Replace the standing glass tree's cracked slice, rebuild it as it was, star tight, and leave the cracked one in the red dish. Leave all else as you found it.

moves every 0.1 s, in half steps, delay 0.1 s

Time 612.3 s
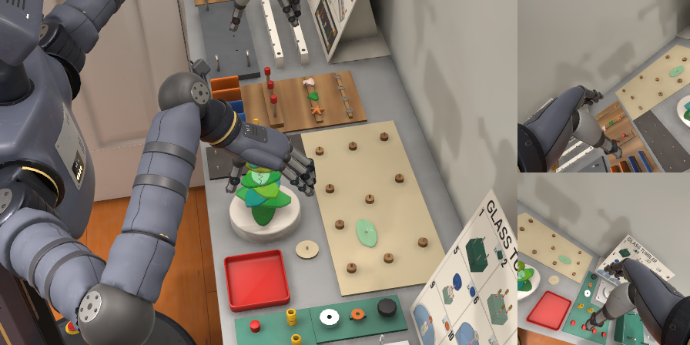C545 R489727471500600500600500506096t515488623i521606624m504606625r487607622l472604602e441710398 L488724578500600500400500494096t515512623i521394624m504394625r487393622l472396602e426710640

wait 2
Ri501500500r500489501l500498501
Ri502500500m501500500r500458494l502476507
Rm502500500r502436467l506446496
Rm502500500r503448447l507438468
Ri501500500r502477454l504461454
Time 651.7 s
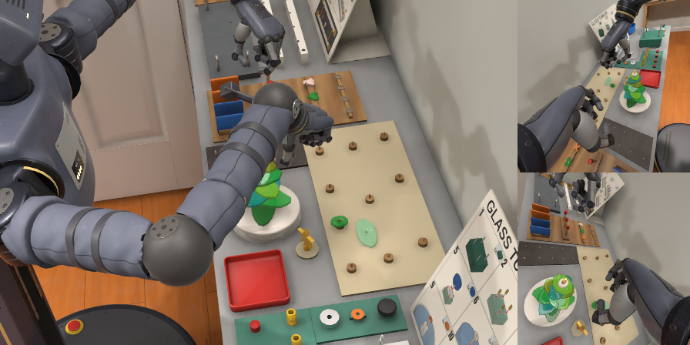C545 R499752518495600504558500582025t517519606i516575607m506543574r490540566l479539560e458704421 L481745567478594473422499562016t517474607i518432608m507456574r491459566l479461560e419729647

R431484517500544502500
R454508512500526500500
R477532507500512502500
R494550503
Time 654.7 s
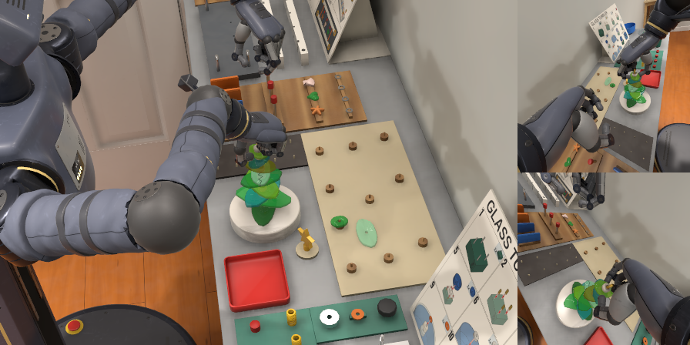C545 R483760522496600505582501557013t517527606i517566608m506544567r490540559l479540554e456695426 L481745567478594473422499562016t517474607i518432608m507456574r491459566l479461560e419729647

R498486500
R500478500m500501498r499501499l500501498
R500470500
R498466500
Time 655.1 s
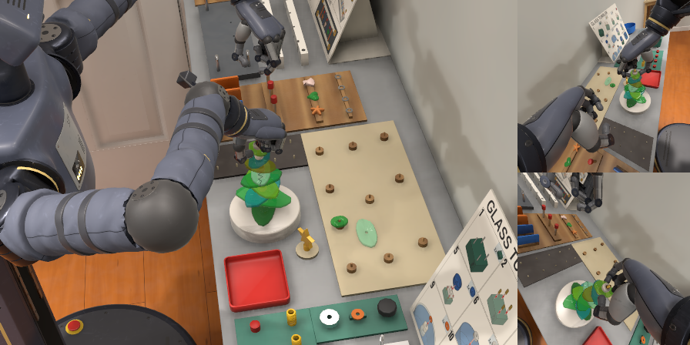C545 R483758521496600505582500557013t517527606i517566608m506544565r490541558l479541552e455694425 L481745567478594473422499562016t517474607i518432608m507456574r491459566l479461560e419730647

R498464500r500501499
R500460500
R510464501
R526472504
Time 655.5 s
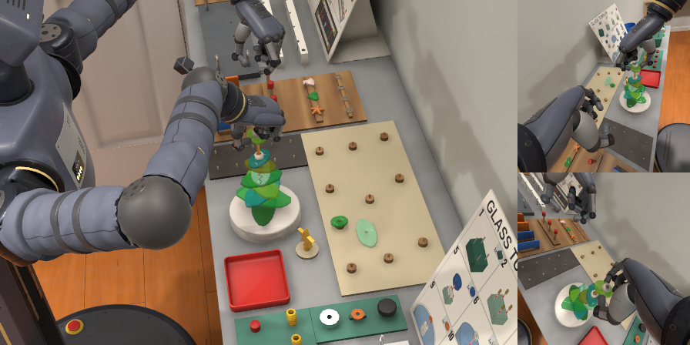C545 R483749522497600506582500557014t518527606i517566608m506545563r490542556l478542551e454691425 L481745567478594473422499562016t517474607i518432608m507456574r491459566l479461560e419729647

R553488507e510502514
R582506509e521514521
R603528512502502500500e532530531
R615546514e539544538
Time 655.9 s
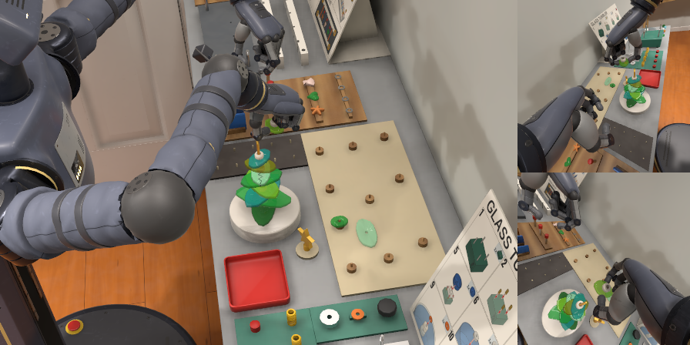C545 R494746523496600505582500557014t518527606i517566608m506545563r490542556l478542551e456692428 L481745567478594474422499562016t517474607i518432608m507456574r491459566l479461560e419729647

R615564512e542552544
R610578511e540558546
R595592511500502498500
R583604509
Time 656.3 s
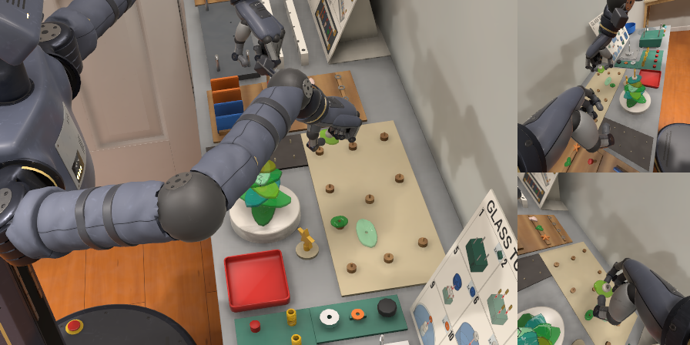C545 R516757526495600506583500556014t518527606i517566608m506545563r490542556l478542551e465703437 L481745567478594474422499562016t517474607i518432608m507456574r491459566l479461560e419729647

R566610507
R546614504e520564533
R526600504500502498500
R512576502
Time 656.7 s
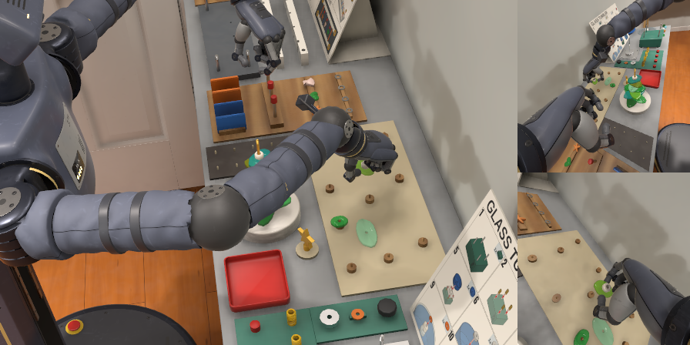C545 R534783527495600506583501556014t518527606i517566608m506545563r490542556l478542551e471719446 L481745567478594474422499562016t517474607i518432608m507456574r491459566l479461560e419729647

R504552501
R500530500
R498516500
R500506500
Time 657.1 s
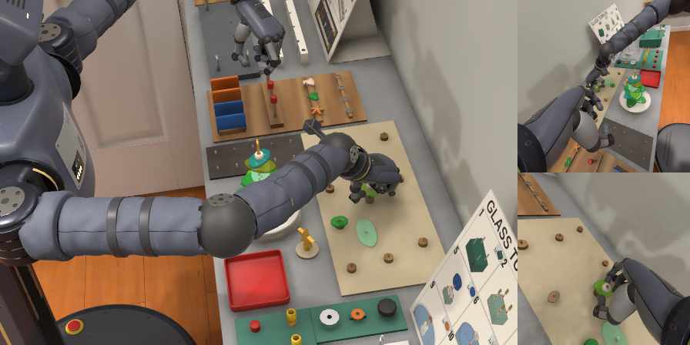C545 R535796528496600506584500555014t518527606i517566608m506545563r490542556l478542551e472726448 L481745567478594474422499562016t517474607i518432608m507456574r491459566l479461560e419729647

R500502500
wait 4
R500500500
R500504498
R500506498
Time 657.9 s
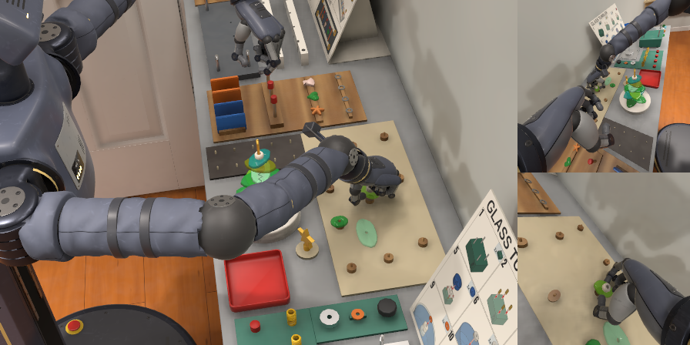C545 R535797528496600506584500555014t518527606i517566608m506545563r490542556l478542551e472726448 L481745567478594473422499562016t517474607i518432608m507456574r491459566l479461560e419729647

R500508498
R500508500
R500508500
R500506500
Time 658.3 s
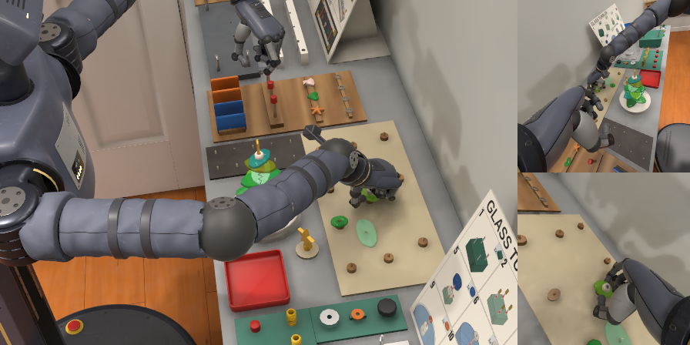C545 R535798527496600506584500555014t518527606i517566608m506545563r490542556l478542551e472727448 L481745567478594473422499562016t517474607i518432608m507456574r491459566l479461560e419729647

R500506500
R500506500
hold
hold
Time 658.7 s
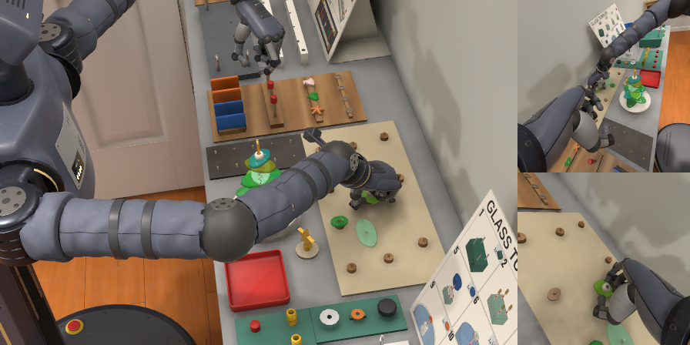C545 R536800528496600506584500555014t518527606i517566608m506545563r490542556l478542551e472728449 L481745567478594473422499562016t517474607i518432608m507456574r491459566l479461560e419729647

R498500500t500507498i502490496r500501499
Rt500503499i501495498
Rt500499500i499500500r500499500
Rt500498500i500502500r500499500
Rt500497500i500503500
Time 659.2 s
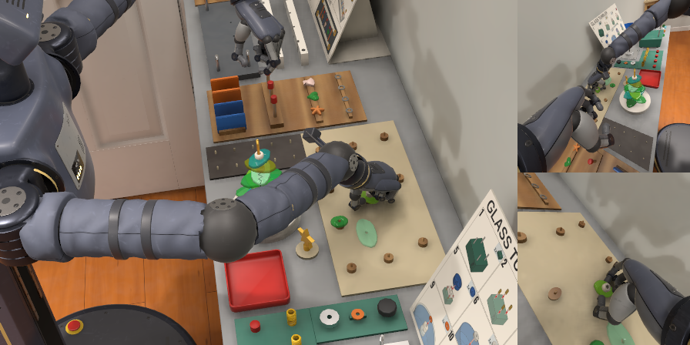C545 R535800528496600506584500555015t518526607i517567608m506545563r490542556l478542551e472728449 L481745567478594473422499562016t517474607i518432608m507456574r491459566l479461560e419729647

Rt500496501i500503500
Rt499491501i499508499m500499504r500500503l500499501
Rt499495499m500499507r500499504l500498505
Ri499504499m500498507r500499507l500498504
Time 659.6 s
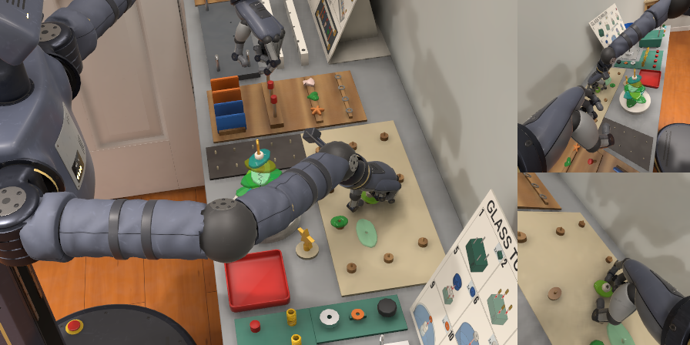C545 R535800527496600506584500555024t517519608i517573608m506544565r490541557l478541551e472728449 L481745567478594473422499562016t517474607i518432608m507456574r491459566l479461560e419729647

Rt499500499m500500506l501498504
Rt499500500m500500504r500500503l501499504
R500486500m500501503r500500502l501500504
R500466500r500500502e498476498
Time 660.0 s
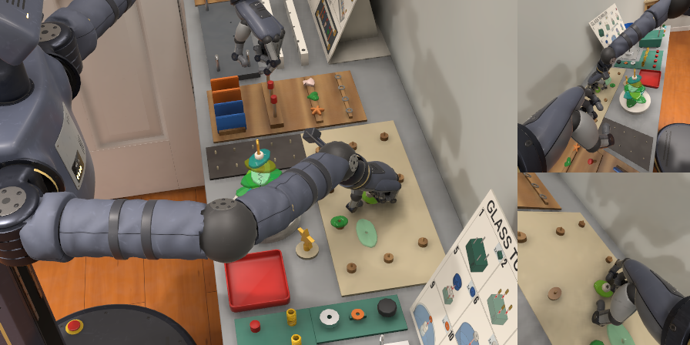C545 R535800527496600506584500555026t516518606i516575607m506543573r490541563l479539557e472728449 L481745567478594473422499562016t517474607i518432608m507456574r491459566l479461560e419729647

R496438499500490500500m500500501r500500502
R490416499500476500500m500500501r500500502l500500501
R482406498502456502500
R470406498501436504500e497514477
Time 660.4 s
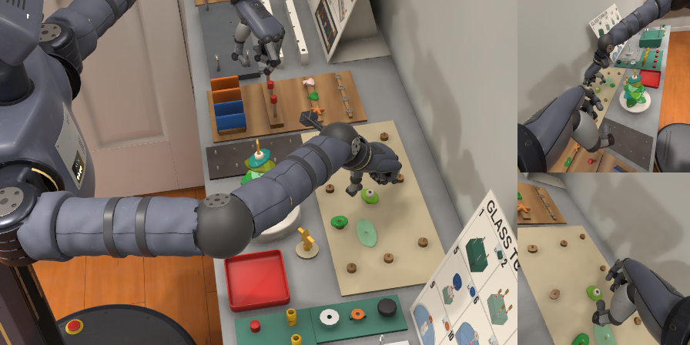C545 R534785527496600506576500565026t516518606i516575607m506543574r490540566l479539559e471723446 L481745567478594473422499562016t517474607i518432608m507456574r491459566l479461560e419729647

R458406496503424505500
R443406492503414505500
R424406494501406506500
R406414495501402508500
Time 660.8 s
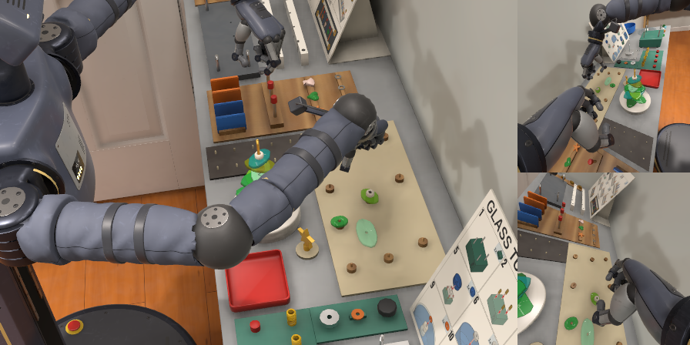C545 R523764526490599503526500597026t516518606i516575607m506544574r490540566l479539560e471724442 L481745567478594473422499562016t517474607i518432608m507456574r491459566l479461560e419729647

R396426494499402508500e502478531
R390440491497404506500e502476531
R388454491497408506500e502474531
R394472491497416508500e500482526
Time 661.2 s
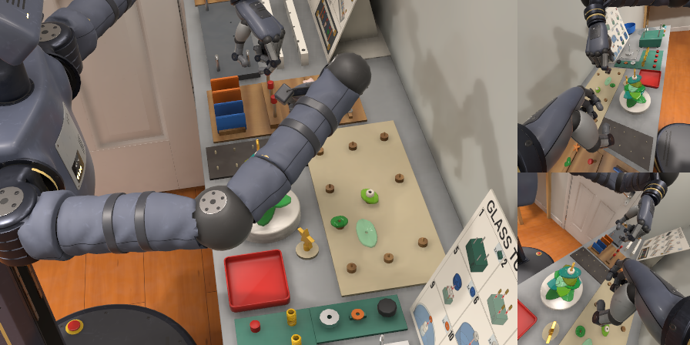C545 R503750524488599495463500593026t516518606i516575607m506544574r490540566l479539560e471720448 L481745567478594473422499562016t517474607i518432608m507456574r491459566l479461560e419729647

R412490492495432505500
R438506496495456503500
R464524497497478504500
R484540498
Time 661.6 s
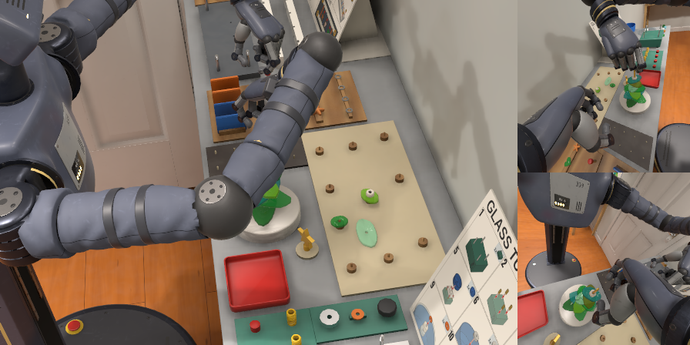C545 R484747523490599487421500562026t516518606i516575607m506544574r490540566l479539560e472719451 L481745567478594473422499562016t517474607i518432608m507456574r491459566l479461560e419730647

R496552497
R500556500
R500554500e503522496
R500542500
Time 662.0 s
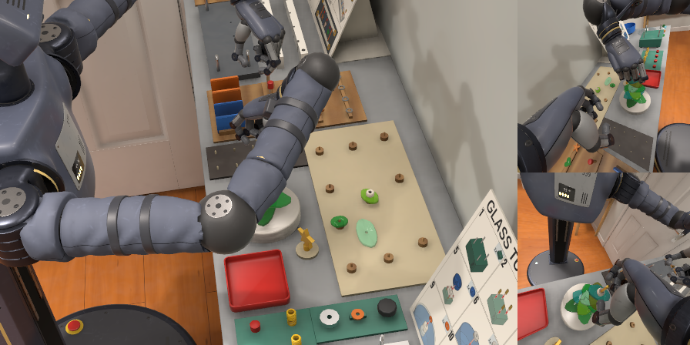C545 R483759522489599487421500561026t516518606i516575607m506544574r490540566l479539560e472725450 L481745567478594473422499562016t517474607i518432608m507456574r491459566l479461560e419730647

R498528500
R498516500
R500506500
hold
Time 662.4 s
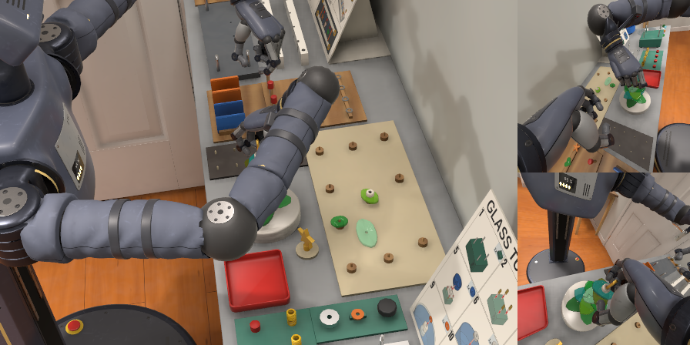C545 R482764522489599487421500561026t516518606i516575607m506544574r490540566l479539560e472728449 L481745567478594473422499562016t517474607i518432608m507456574r491459566l479461560e419729647

R500500500
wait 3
Rt500502500i500498500
Rt501511500i501489500
Rt501512500i501488500
